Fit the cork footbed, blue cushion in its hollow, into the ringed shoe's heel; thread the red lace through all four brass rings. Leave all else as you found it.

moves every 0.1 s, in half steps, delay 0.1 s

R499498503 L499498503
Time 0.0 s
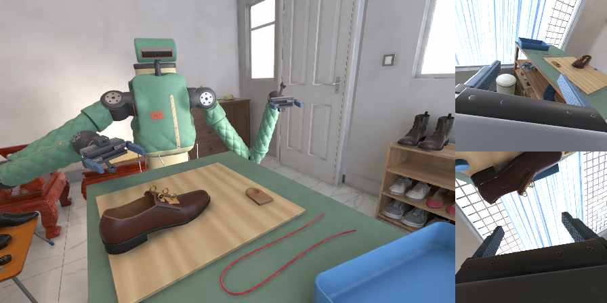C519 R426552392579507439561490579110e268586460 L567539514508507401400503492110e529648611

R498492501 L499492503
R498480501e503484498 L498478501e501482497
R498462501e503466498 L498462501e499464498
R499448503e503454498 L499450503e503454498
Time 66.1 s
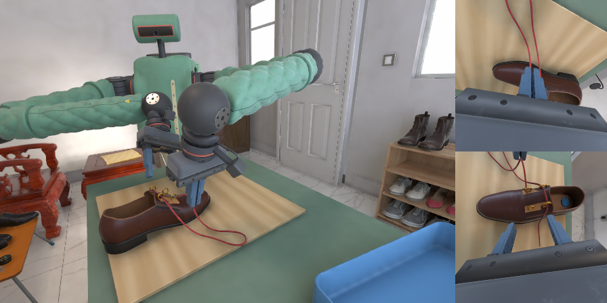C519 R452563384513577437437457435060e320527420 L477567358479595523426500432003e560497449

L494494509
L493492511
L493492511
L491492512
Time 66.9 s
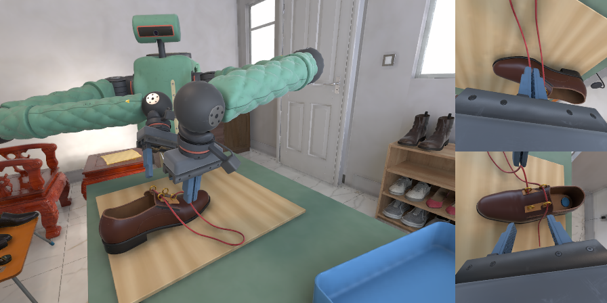C519 R452563384513577437437457435060e320527420 L474566361479595523426500432003e561496450

L496502498494506494500
L495504496491508494500
L493506497490510492500
L492506495489512490500
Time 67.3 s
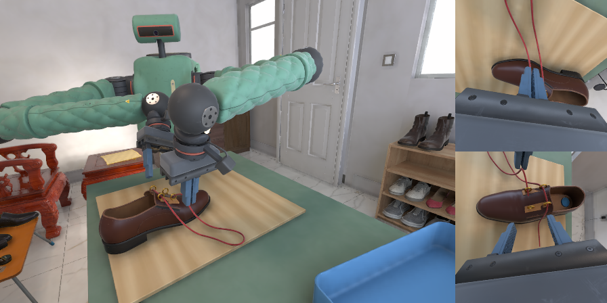C519 R452563384513577437437457435060e320527420 L474568360483597520424500436003e560496449

L492506495486514490500
L492504495483514487500
L490504499482514490500
L488506503486516492500
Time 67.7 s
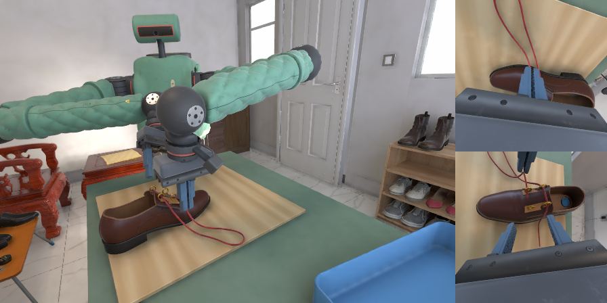C519 R452563384513577437437457435060e320527420 L472570359493599511417500444003e558494448

L486506508492518495500e483502487
L486504511496520498500
L487504513499518498500
L489502512500514500500
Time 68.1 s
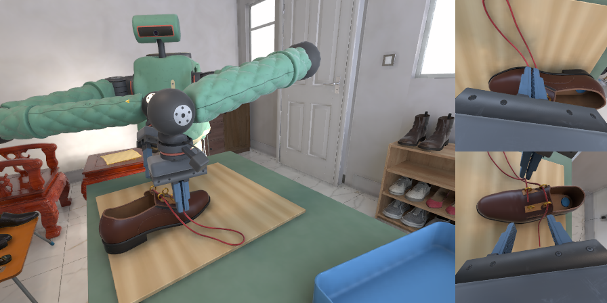C519 R452563384513577437437457435060e320527420 L470572360498600505411500455003e557492448

L491500508500510500500
L494500506500508500500
hold
hold
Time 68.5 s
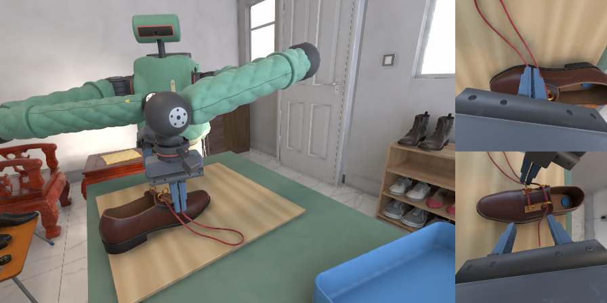C519 R452563384513577437437457435060e320527420 L468573362498600505407500463003e557493448

hold
L496498505
L494498506
L493498507
L494496509
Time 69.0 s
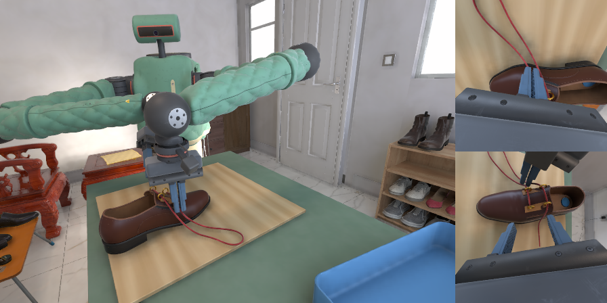C519 R452563384513577437437457435060e320527420 L468573362498600505407500464003e557493448

L495496508
L496494505
L496490505
L494486506500498500500
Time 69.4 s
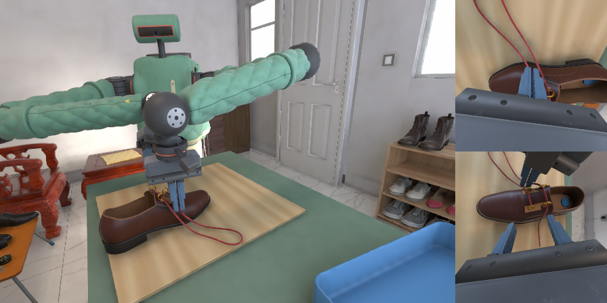C519 R452563384513577437437457435060e320527420 L467573363498600505407500464003e557493448

L494486506493494497500
L496488505490488495500
L498488504487486494500
L498488504487486494500
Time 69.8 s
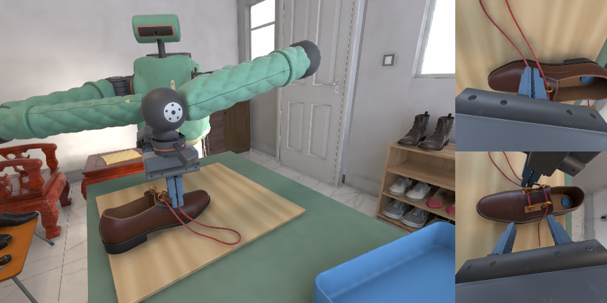C519 R452563384513577437437457435060e320527420 L466571364500600501409500459003e557491448

L496488505486484492500
L496490505486482492500
L496490505486482492500
L497490507489484493500
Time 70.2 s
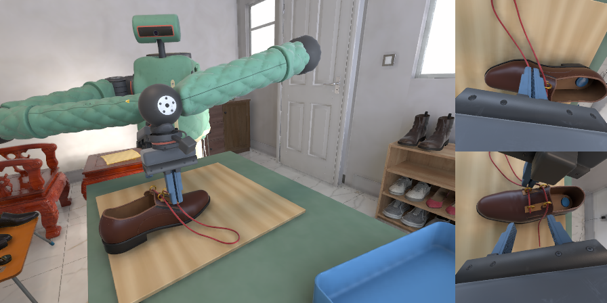C519 R452563384513577437437457435060e320527420 L466569364506599491414500448003e558487449

L499492506494490494500
hold
L497496502
hold
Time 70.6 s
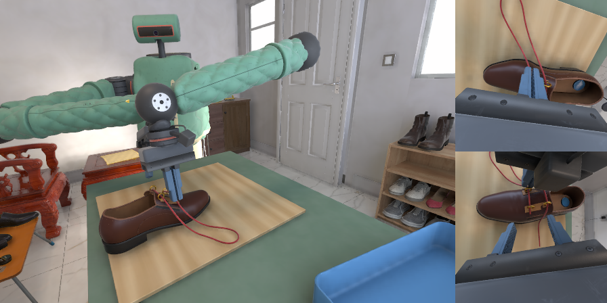C519 R452563384513577437437457435060e320527420 L466568365510599486419500442003e557485449

hold
hold
R497512495503502501460
R496526486503506501460
R497532480501510502460
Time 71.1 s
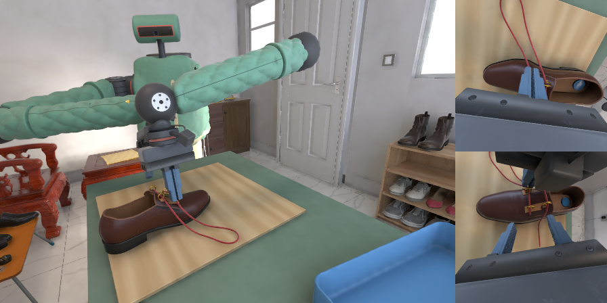C519 R452564383512577438437458435059e320527420 L466568365510599486419500442003e557485449

R500526481501508502479
R504516483501504502500
R509506488e518500496
Re512500497
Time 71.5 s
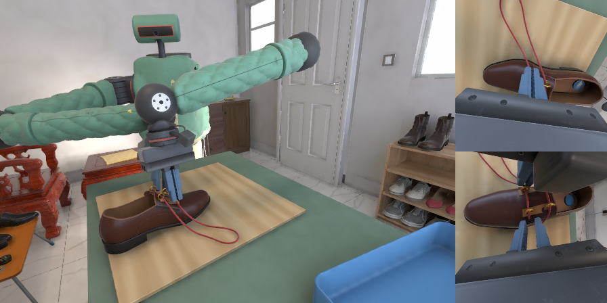C519 R453570379508578438434458438016e323531420 L466568365510599486419500442003e557485449

hold
hold
R498496501
hold
hold
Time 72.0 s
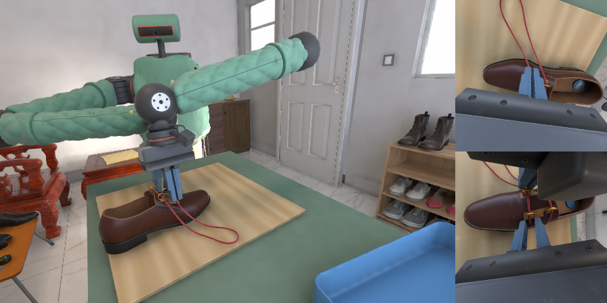C519 R454571378508578438434458438016e324530419 L466568365510599486419500442003e557485449

R499496503500500500490
hold
hold
hold
hold
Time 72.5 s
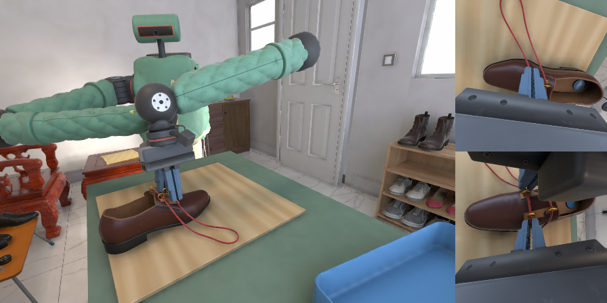C519 R454571378507578438434458438003e324530419 L466568365510599486419500442003e557485449

hold
hold
hold
L498496501498500501509
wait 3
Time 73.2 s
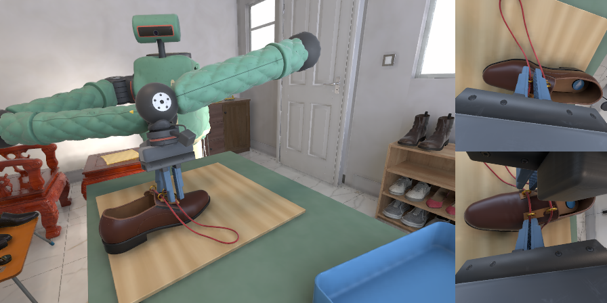C519 R454571378507578438434458438003e324530419 L466568365510599486419500442012e557485450

hold
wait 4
R496498505
R484496517 L503490501507496503500
R471496530 L505480497511490507500
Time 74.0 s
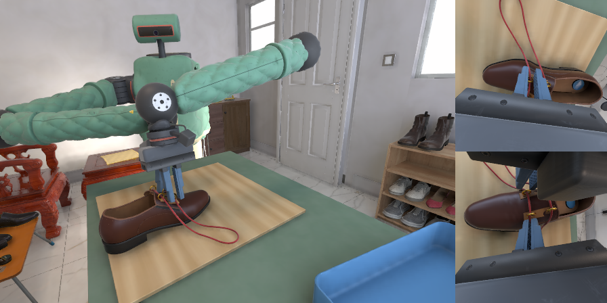C519 R454571378507578438434458438003e324530419 L466568365510599486419500442012e557485450

R463498539 L504472495515484512500e493508493
R460502546 L502464492517482516500
R460510553 L489442486509488506500
R460518558 L477424481494496494500
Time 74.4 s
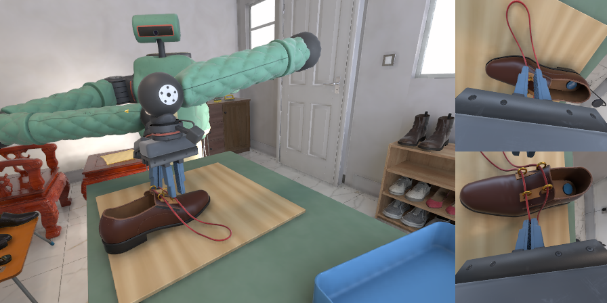C519 R447571386508578438434458438003e317531421 L467563363502600497425499434012e558485450

R457522560e463518516 L465410477488498489500
R459522559e467516516 L461412479488500489500
R463520554e467516516 L466424483489500490500
R469518545 L477440486490500492500
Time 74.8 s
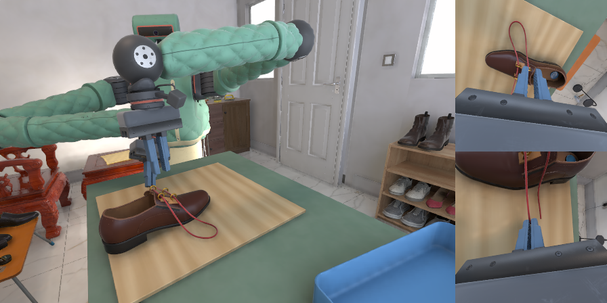C519 R438576398508578438434458438003e309534425 L460546358508599491427500432012e550476447

R483510529 L486464492
L494486499
hold
R500498500 L501498502
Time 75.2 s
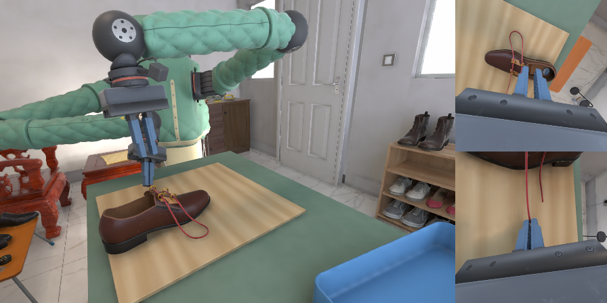C519 R434579404508578438434458438003e305536427 L457537356512599487427500432012e546471447

hold
hold
hold
L499498503
hold
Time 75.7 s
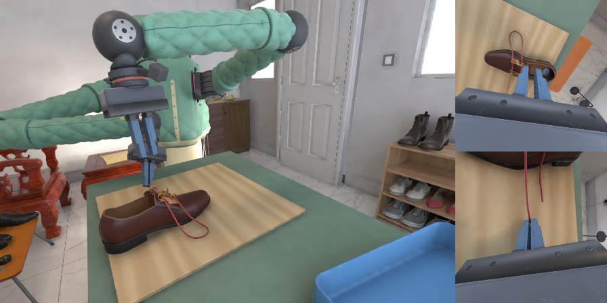C519 R434579404508578438434458438003e305536427 L457538356511599487426500432012e546471447

hold
hold
R499498503500500500540 L499468503499500498540
R498494504500500500540 L498438504499500498540e486480500
R494476509500500500540 L498426504500500500540e484474501
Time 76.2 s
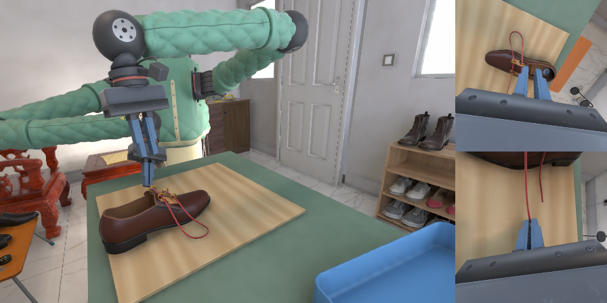C519 R434579404507578438434458438003e305536427 L458536356512598487427500432017e546470447

R490454511500500500536 L498434504500500500521
R489430512 L498458504
R489414512
R492406510e495450496
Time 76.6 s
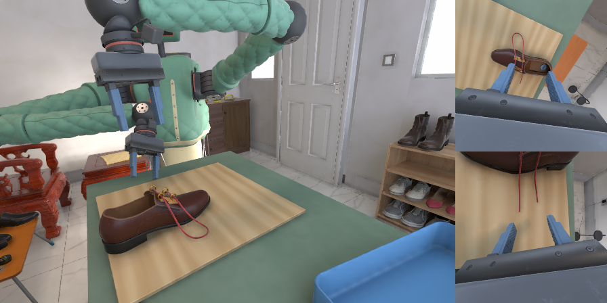C519 R432570406508578438434458438060e303531427 L457523357512598487426500432060e545464449

R495406510e497446495 L500498500
R496416509
R495436508
R496460505
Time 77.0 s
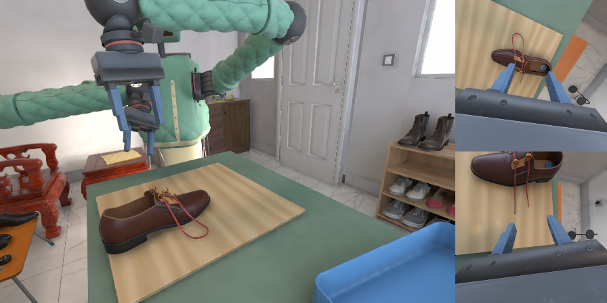C519 R430551408508578439434458438060e303520426 L457523356512598487426500432060e545465449

hold
R500498500
hold
hold
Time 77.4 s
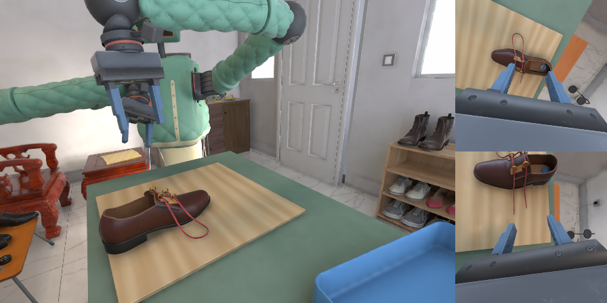C519 R430546408507578438434458438060e303518425 L457523356512598487426500432060e545465449

hold
hold
hold
hold
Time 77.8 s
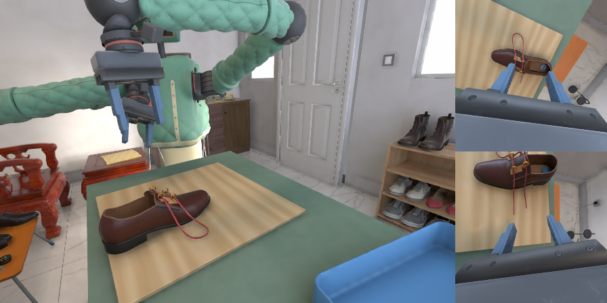C519 R430546408507578438434458438060e303518425 L457523356512598487426500432060e545465449

hold
hold
hold
hold
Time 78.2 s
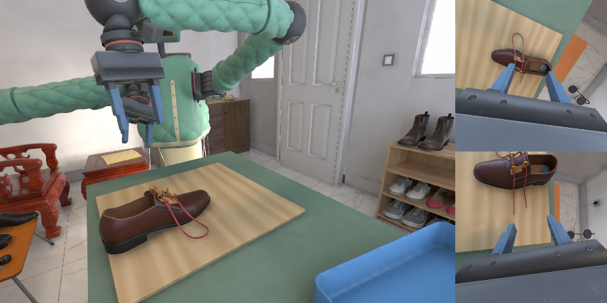C519 R430546408507578438434458438060e303518425 L457523356512598487426500432060e545465449

done
